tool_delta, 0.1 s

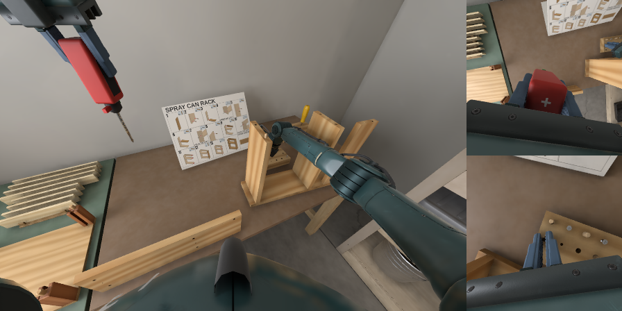R 121 515 550, -30 93 23, 59 0 81, 6. L -263 76 331, 0 97 26, 100 0 1, 42. Base. Head 0 42. Camera 569, 0 67 74, 100 0 0

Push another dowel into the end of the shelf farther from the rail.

R501500497500500500494 L500500499500500500490
